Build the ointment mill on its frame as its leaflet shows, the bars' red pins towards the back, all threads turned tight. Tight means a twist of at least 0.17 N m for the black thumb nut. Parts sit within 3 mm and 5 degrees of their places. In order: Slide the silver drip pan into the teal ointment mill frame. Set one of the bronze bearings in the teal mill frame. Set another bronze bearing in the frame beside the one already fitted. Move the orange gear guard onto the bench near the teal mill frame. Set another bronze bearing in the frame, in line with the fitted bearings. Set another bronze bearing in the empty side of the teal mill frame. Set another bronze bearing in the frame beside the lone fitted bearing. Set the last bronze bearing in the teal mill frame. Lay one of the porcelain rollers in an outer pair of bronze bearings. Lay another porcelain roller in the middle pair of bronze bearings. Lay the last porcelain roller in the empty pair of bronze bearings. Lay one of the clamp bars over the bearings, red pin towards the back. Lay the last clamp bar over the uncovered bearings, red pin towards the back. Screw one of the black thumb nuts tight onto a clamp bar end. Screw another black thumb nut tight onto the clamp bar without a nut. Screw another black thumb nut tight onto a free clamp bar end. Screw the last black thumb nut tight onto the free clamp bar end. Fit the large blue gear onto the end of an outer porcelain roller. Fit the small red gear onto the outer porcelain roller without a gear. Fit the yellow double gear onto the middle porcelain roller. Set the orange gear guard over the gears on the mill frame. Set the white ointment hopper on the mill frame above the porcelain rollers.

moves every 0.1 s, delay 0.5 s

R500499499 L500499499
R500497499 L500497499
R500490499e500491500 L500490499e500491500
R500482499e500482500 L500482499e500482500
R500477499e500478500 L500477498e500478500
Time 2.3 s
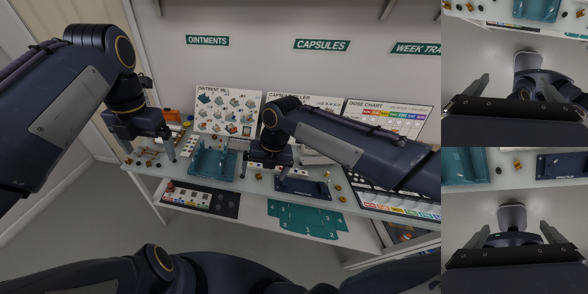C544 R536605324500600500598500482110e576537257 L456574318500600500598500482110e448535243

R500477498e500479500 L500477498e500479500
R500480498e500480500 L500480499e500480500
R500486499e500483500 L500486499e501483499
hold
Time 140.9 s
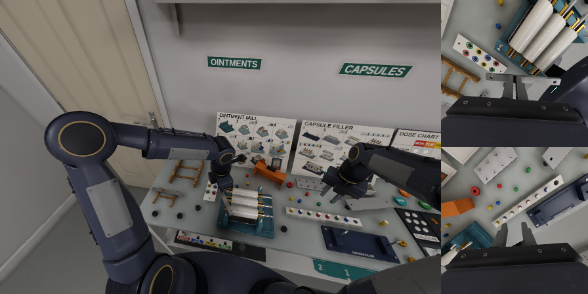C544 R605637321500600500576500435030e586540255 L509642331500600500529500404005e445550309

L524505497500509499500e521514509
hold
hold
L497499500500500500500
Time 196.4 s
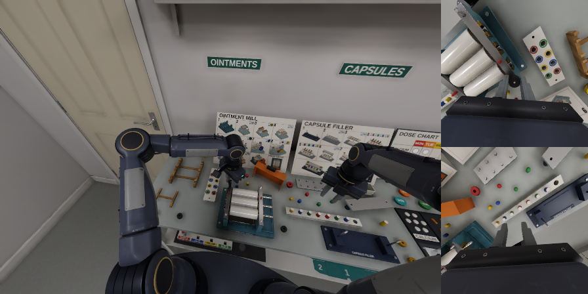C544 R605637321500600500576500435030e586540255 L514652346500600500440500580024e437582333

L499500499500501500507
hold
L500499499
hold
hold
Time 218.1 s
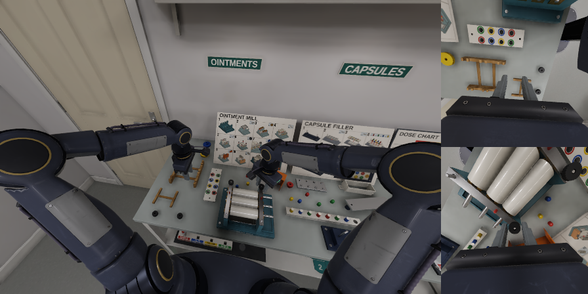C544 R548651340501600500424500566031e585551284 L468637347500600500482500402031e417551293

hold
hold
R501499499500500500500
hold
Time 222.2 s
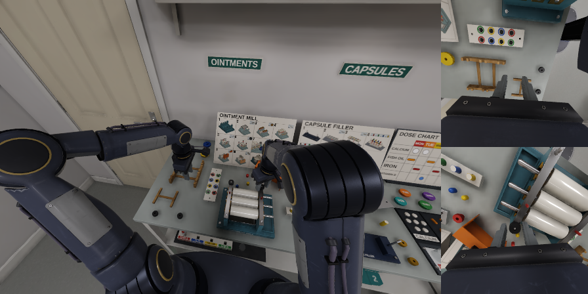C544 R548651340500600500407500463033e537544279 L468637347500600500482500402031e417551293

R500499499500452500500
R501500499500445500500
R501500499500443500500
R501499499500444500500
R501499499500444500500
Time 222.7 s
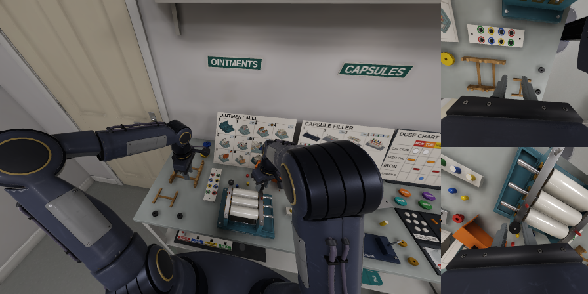C544 R548651340500600500407500463031e537544279 L468637347500600500482500402031e417551293

R500499499500445500500
R500499499500445500500
R501500498500443500500
R501500498500444500500
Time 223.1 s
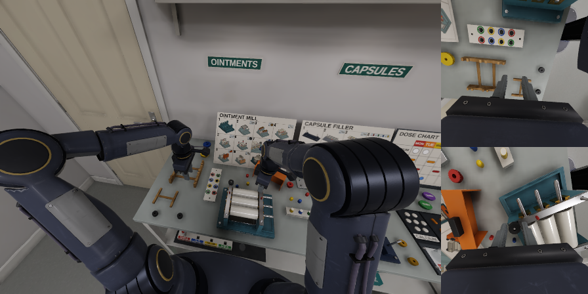C544 R548651340500600500471500404031e549542279 L468637347500600500482500402031e417551293

R500499499500445500500
R500499499500444500500
R500499499500444500500
R501500499499444500500
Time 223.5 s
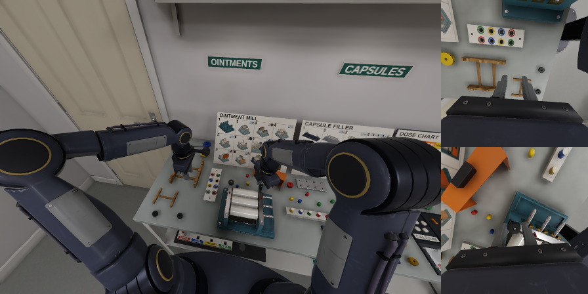C544 R548651340500600500543500410031e556542280 L468637347500600500482500402031e417551293

R501500499499443500500
R500500499500444500500
R500499499500444500500
R500499498500444500500
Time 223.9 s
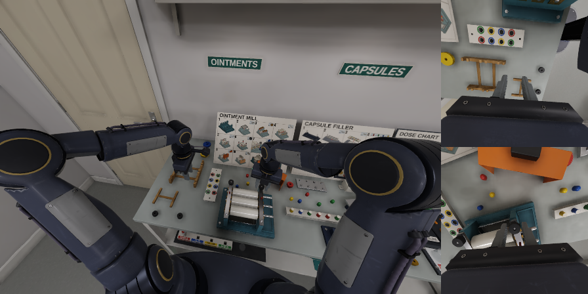C544 R548651340500600500599500484031e566544281 L468637347500600500482500402031e417551293

R500500499500445500500
R501500499500445500500
R501499499500443500500
R500499499500444500500
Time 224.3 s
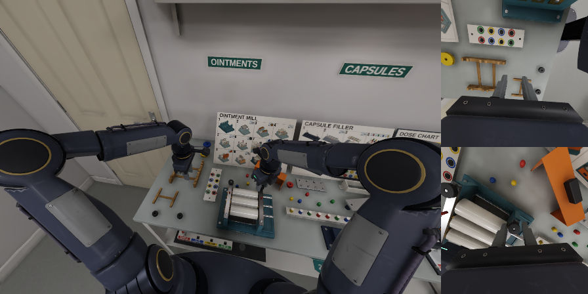C544 R548651340500600500583500556031e571545282 L468637347500600500482500402031e417551293

R500500499500443500500
R500500499500443500500
R500499499500445500500
R500499499500445500500
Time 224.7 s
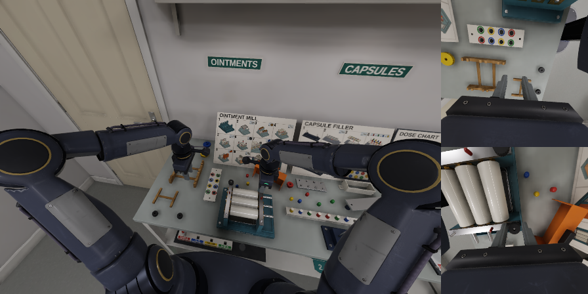C544 R548651340501600500502500600031e579548283 L468637347500600500482500402031e417551293

R501500499500445500500
R501500498500448500469
R500499499500467500500
R500499499500489500500
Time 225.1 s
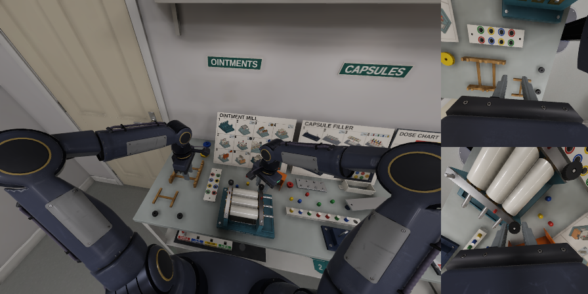C544 R548651340501600500432501573031e583550285 L468637347500600500482500402031e417551293

hold
hold
hold
R501499499500500500500
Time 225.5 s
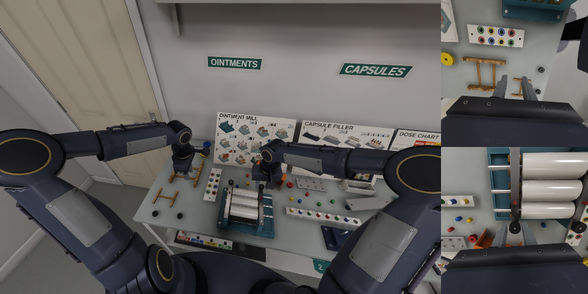C544 R548651340501600500400501494031e589554286 L468637347500600500482500402031e417551293

hold
hold
R501499499500524500500
R501500499500548500500
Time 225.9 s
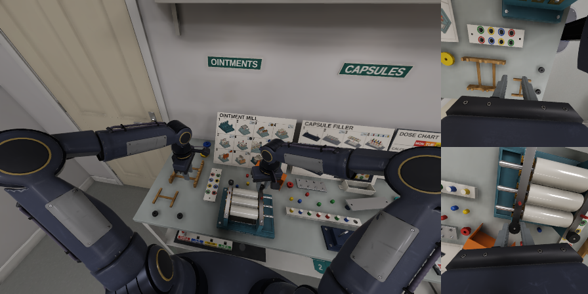C544 R548651340500600500401501490024e590554286 L468637347500600500482500402031e417551293

R501500499500556500500
R501500499500557500500
R501500499500556500500
R501500499500557500500
R501500499501556500500
R501500499501556500500
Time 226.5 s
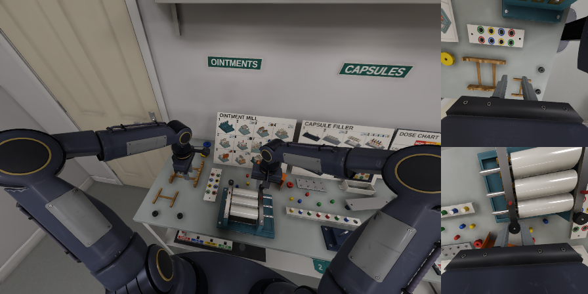C544 R548651340501600500406501535024e587553285 L468637347500600500482500402031e417551293

R501500499500557500500
R501500499500556500500
R501500499500556500500
R501500499500557500500
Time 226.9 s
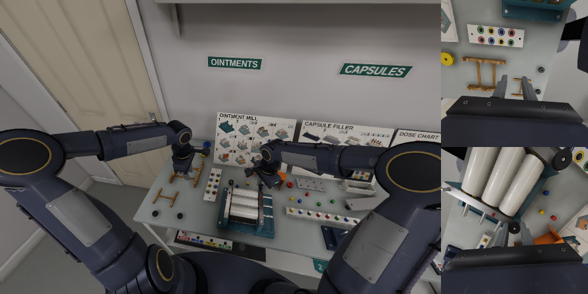C544 R548651340500600500464501593024e582550284 L468637347500600500482500402031e417551293

R501500499500557500500
R501500499500555499500e481495498
R501500499500555499500
R501500499500556500500
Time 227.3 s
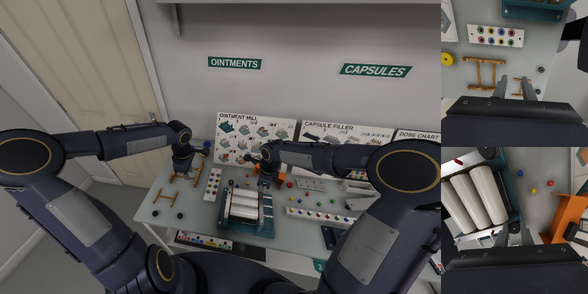C544 R548651340500600500547500588024e576547283 L468637347500600500482500402031e417551293

R501500499500555500500
R501500499500557500500
R501500499500556500500
R501500499500556499500
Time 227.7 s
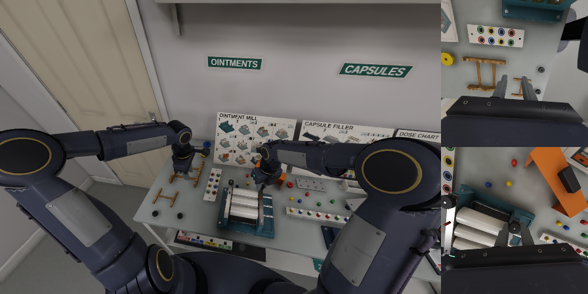C544 R548651340500600500599500510024e567544282 L468637347500600500482500402031e417551293

R501500499500557499500
R501500499500556500500
R501500499500556500500
R501500499500556499500
